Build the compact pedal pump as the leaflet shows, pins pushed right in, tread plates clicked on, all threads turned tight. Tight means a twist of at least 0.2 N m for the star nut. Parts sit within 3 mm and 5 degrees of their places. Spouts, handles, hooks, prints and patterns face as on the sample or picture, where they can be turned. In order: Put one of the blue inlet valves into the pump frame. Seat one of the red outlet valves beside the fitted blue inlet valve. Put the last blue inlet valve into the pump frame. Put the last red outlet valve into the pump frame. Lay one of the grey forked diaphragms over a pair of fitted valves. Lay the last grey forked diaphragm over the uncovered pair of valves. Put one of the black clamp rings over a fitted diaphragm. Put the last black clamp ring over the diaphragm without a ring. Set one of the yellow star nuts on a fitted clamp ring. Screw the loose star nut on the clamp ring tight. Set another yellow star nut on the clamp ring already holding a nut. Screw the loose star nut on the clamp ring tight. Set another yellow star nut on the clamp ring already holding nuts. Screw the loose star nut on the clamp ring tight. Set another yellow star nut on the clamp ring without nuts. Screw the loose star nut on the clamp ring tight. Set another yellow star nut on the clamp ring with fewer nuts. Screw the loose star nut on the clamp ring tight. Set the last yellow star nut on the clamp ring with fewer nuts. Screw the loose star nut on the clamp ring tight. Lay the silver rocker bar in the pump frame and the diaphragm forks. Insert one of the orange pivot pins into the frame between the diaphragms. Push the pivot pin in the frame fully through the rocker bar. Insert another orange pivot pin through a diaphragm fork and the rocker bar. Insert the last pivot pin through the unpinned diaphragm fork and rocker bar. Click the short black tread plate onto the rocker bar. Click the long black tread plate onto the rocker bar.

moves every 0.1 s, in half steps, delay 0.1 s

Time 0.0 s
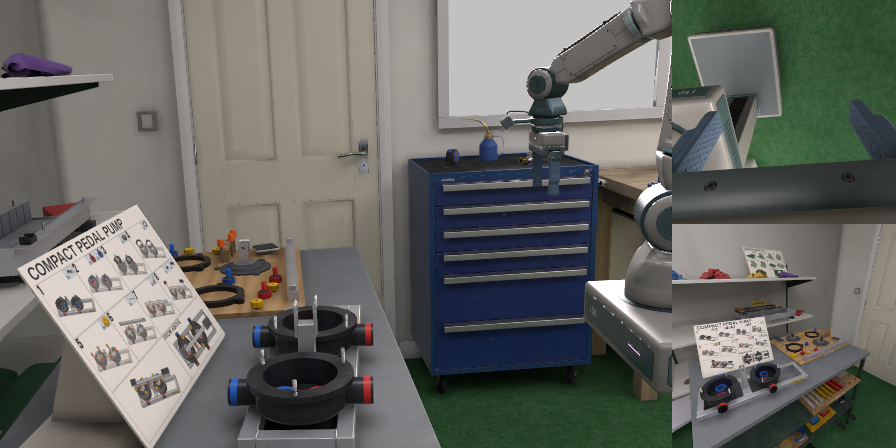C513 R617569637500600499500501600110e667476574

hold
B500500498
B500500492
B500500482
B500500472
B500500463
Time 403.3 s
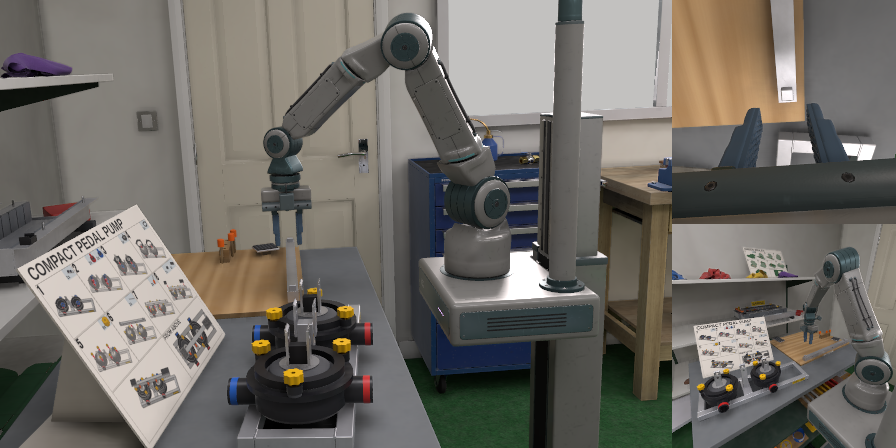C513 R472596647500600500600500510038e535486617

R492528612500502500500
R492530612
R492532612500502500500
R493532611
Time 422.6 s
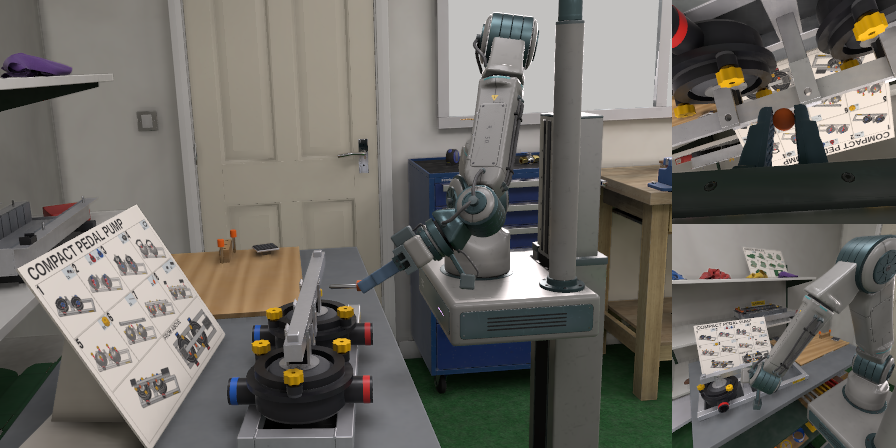C513 R511590532416553507484487402017e583491578

R481532483520486503500
R473522492512490501500
R480512500504494501500
R493502502502498501500
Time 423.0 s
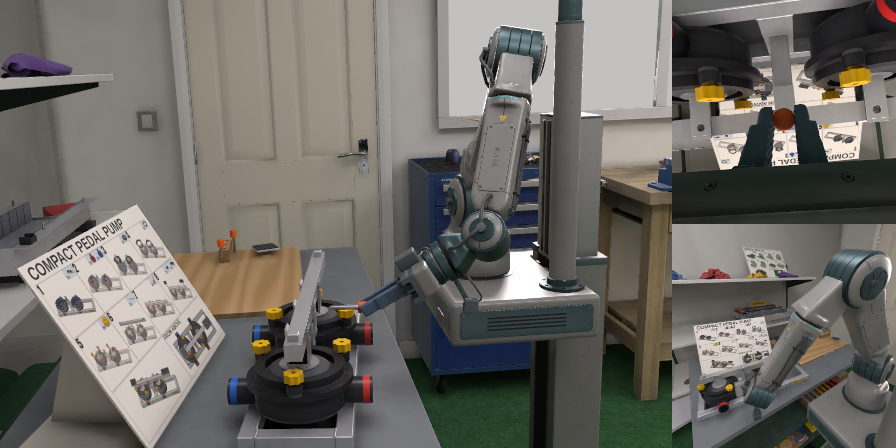C513 R507596529414551505494500400017e582495572

hold
hold
R493500502
R488500503503498500500
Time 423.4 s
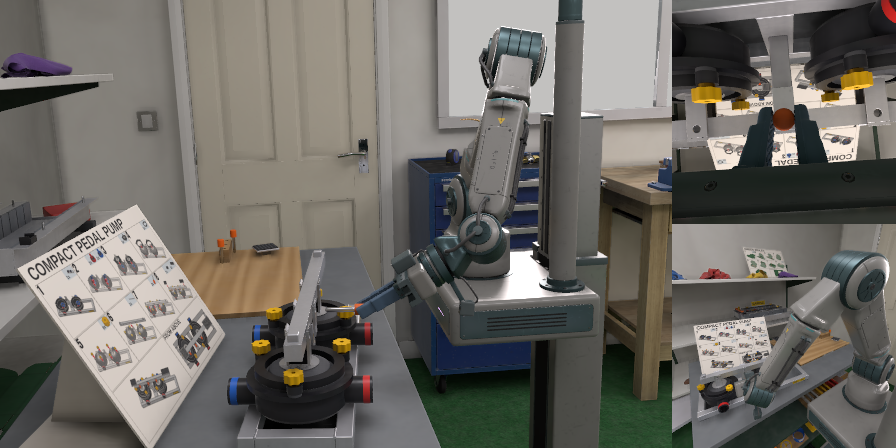C513 R507596529414550505494500400017e582495572

R485498503
R486498502502498501500
R489498502
R490500503
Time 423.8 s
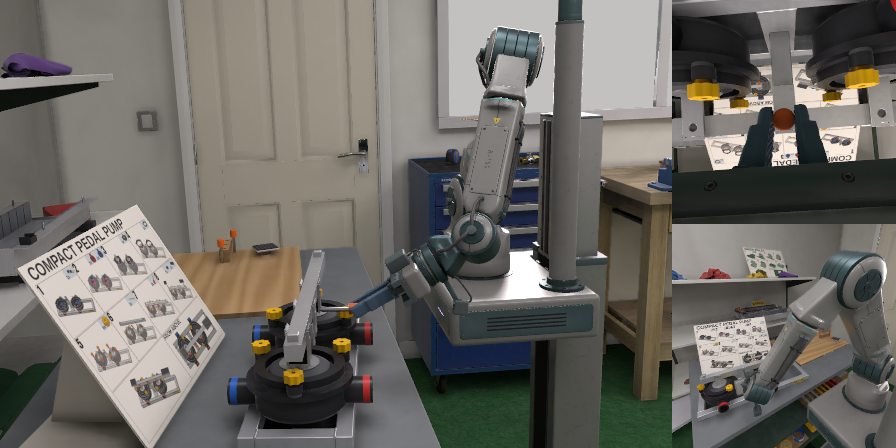C513 R504596530414550505495502400017e581495572

R490500503
R489500502
R487500500
R489500502
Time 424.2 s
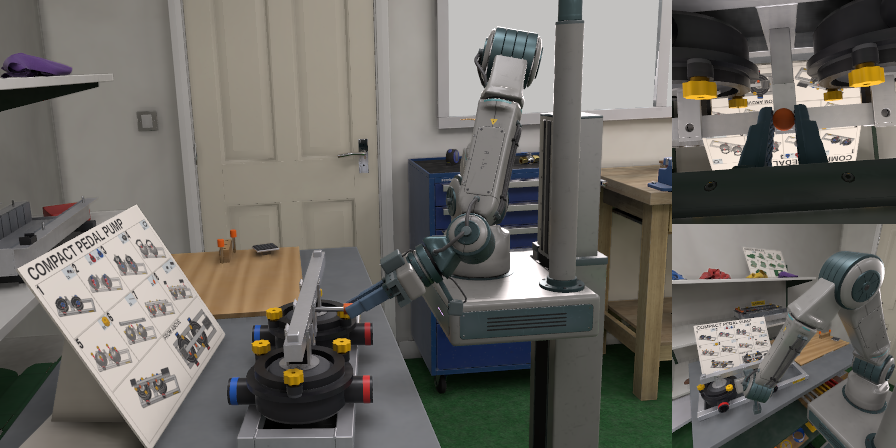C513 R502596530414550505496502400017e580496571

hold
R492500501
hold
hold
R492500501497500500500
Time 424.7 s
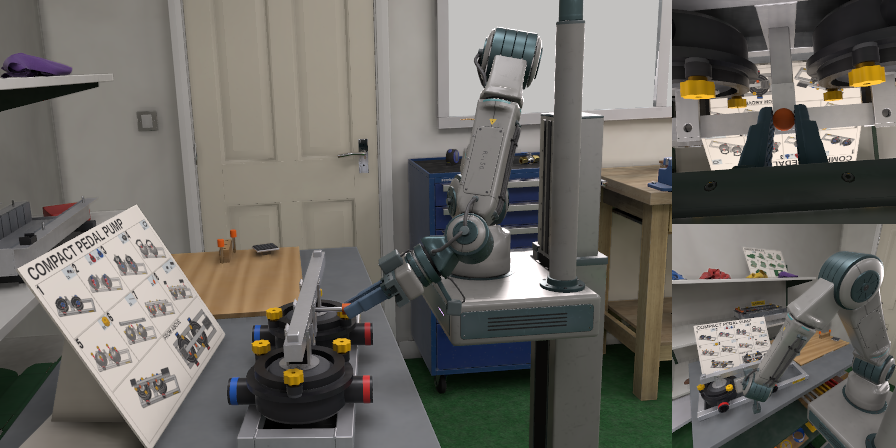C513 R502596530414550505495502400017e580496571

R492500501492500501500
R492500501483500502500e510498503
R493500500476500502500
R493500500470500503500
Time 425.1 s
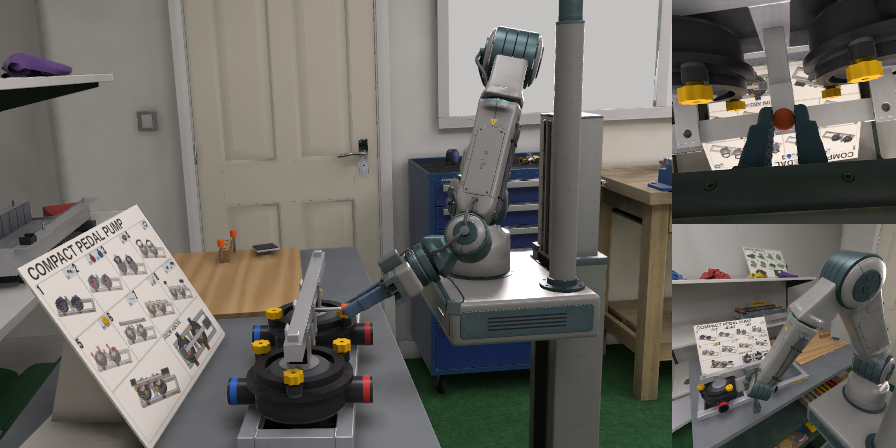C513 R501596530413550499496491400017e581495572

R493500500466500502500
R493500500469500501500
R494498501473500502500
R494500501479500501500
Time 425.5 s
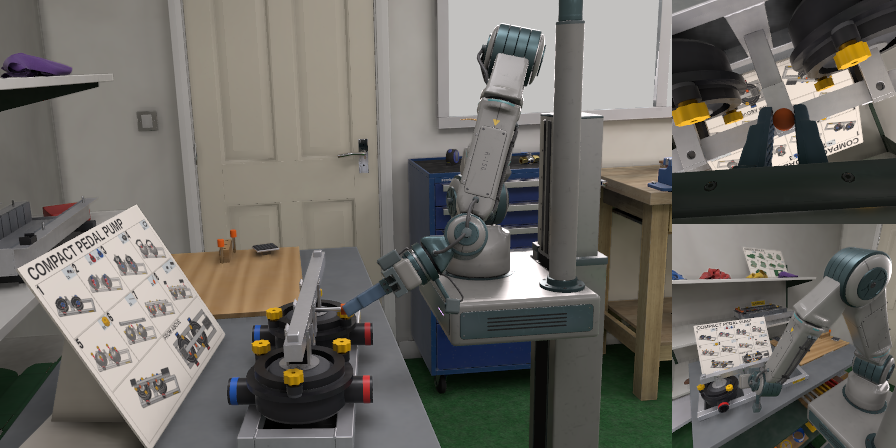C513 R501596530413547489496471404017e582494574

R496498499486502502500
R496500499493502500500
hold
R494500501
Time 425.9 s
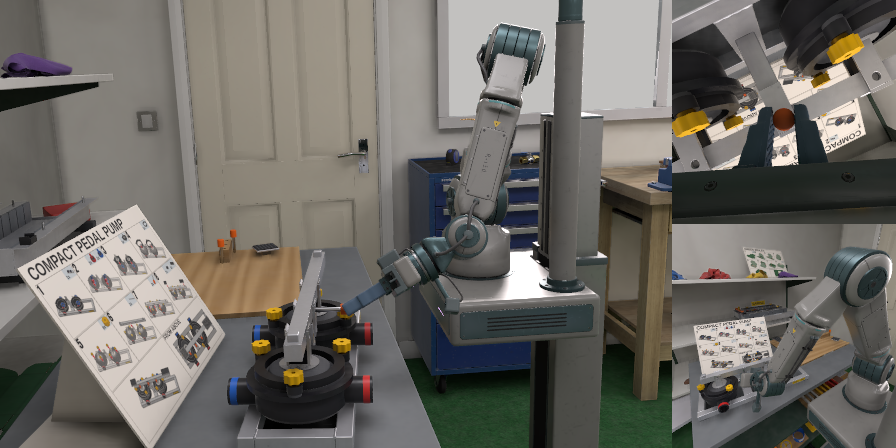C513 R501596530413547486496464407017e582494574

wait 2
R497500500
R497500500500500500513
hold
R500500500
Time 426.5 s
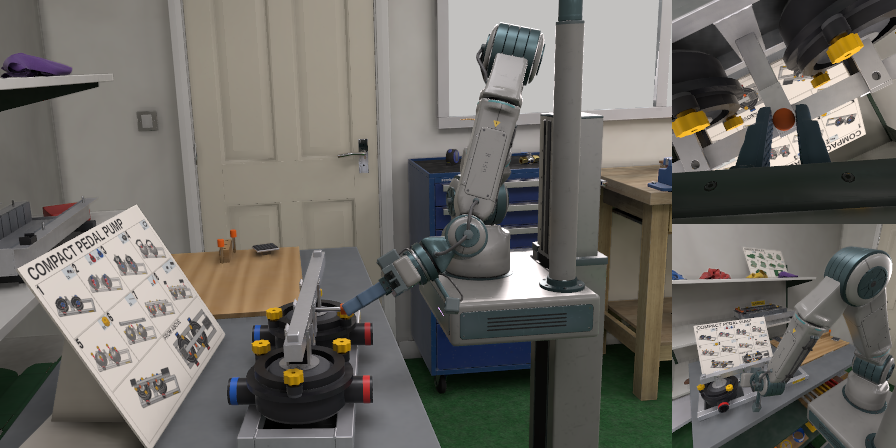C513 R501596530413547486496465407030e582494574

hold
hold
hold
R513492503
